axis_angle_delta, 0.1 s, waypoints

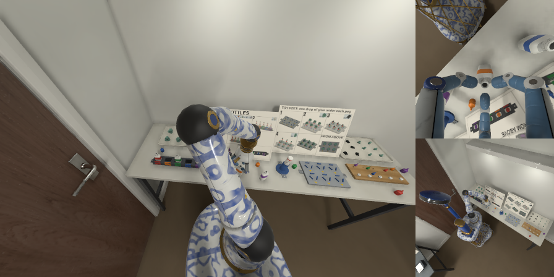R 380 -122 859, -1 0 -100, 100 1 -1, 27, tips 0 -22 132, 18 11 132, -19 11 132. Base. Camera 18 135 1509, 67 -14 -73, -20 -98 0

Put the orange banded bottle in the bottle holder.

position: 0.0 0.0 -1.1; rotation: -0.21 -0.98 -0.03 0.3; gripper: 2.7; thumb: 0.0 0.0 0.0; index: 0.0 0.0 0.0; middle: 0.0 0.0 0.0
base: 0.0 0.0 0.0
